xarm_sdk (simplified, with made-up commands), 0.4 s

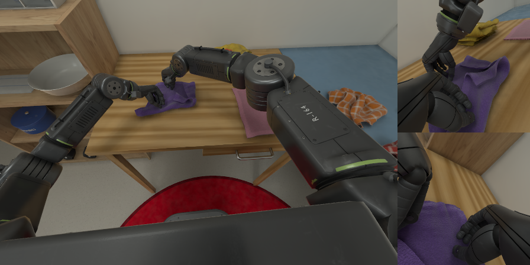R 676 67 794, 4 3 -100, 77 64 5, 10, tips 13 30 104, 18 51 104, 4 53 105, -11 48 103, -24 49 91. L 566 103 802, -15 -38 -91, -88 46 -5, 5, tips 13 -31 104, 17 -48 105, 3 -49 105, -11 -50 102, -23 -51 92. Base. Head -6 57. Camera 123 -6 1264, 54 -5 -84, -10 -100 0
right.set_servo_cartesian([676.0, 66.5, 793.8, 177.2, 0.0, 129.7])
right.set_gripper_position(106)
right.move_thumb(13.1, 29.5, 103.6)
right.move_index(17.8, 51.3, 104.5)
right.move_middle(3.5, 53.1, 104.8)
right.move_ring(-10.7, 47.6, 102.5)
right.move_little(-23.5, 49.2, 91.4)
left.set_servo_cartesian([566.2, 103.4, 802.0, -176.7, -24.1, -119.0])
left.set_gripper_position(56)
left.move_thumb(13.0, -30.6, 104.3)
left.move_index(17.5, -48.1, 105.3)
left.move_middle(3.4, -49.0, 105.4)
left.move_ring(-10.7, -50.2, 102.1)
left.move_little(-23.1, -50.9, 91.7)
base.move(0.0, 0.0, 0.0)
head.move(-5.7, 57.3)

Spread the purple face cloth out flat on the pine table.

right.set_servo_cartesian([676.1, 66.0, 791.1, 177.3, 0.0, 129.7])
right.set_gripper_position(145)
right.move_thumb(12.5, 26.6, 104.2)
right.move_index(17.8, 51.3, 104.7)
right.move_middle(3.5, 53.2, 105.0)
right.move_ring(-10.7, 46.6, 102.5)
right.move_little(-23.5, 48.2, 91.4)
left.set_servo_cartesian([542.7, 103.9, 801.4, -176.9, -24.2, -119.0])
left.set_gripper_position(57)
left.move_thumb(13.1, -30.4, 104.4)
left.move_index(17.5, -48.2, 105.3)
left.move_middle(3.4, -48.1, 104.9)
left.move_ring(-10.3, -48.7, 102.3)
left.move_little(-23.1, -51.7, 91.7)
base.move(-0.2, 0.0, 0.0)
head.move(-5.7, 57.2)
